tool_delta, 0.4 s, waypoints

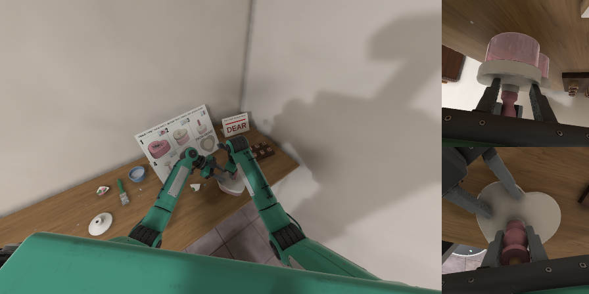R 64 669 428, -1 100 0, 53 0 85, 33. L 12 700 440, 78 62 -11, 15 -1 99, 46. Base. Camera 781, 0 74 67, 100 0 0

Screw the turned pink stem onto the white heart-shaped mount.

R501501500499500500514 L510499508500503500501 B500500500
